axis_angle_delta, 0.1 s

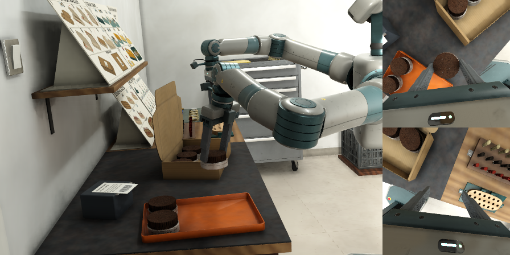R 677 -282 168, -1 0 -100, 42 -91 0, 100. L 585 289 130, 24 -14 -96, -52 -86 -1, 79. Base. Camera 333 1547 519, 24 -94 -23, -97 -23 -8

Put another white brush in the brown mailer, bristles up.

right position: 0.0 0.0 0.0
left position: 1.0 -7.0 0.3; rotation: -0.16 -0.09 -0.98 2.5; gripper: 6.9
base: 0.0 0.0 0.0
